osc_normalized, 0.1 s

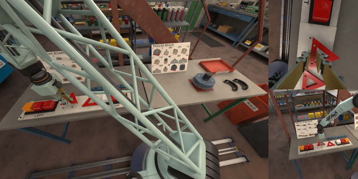R 501 655 75, 1 -1 -100, 100 -1 1, 20. Base. Camera 55 199 675, 63 -10 -77, -15 -99 0

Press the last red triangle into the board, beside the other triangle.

[-0.031, 0.038, -0.036, -0.002, 0.004, 0.006, 0.87, 0.000, 0.000, 0.000]
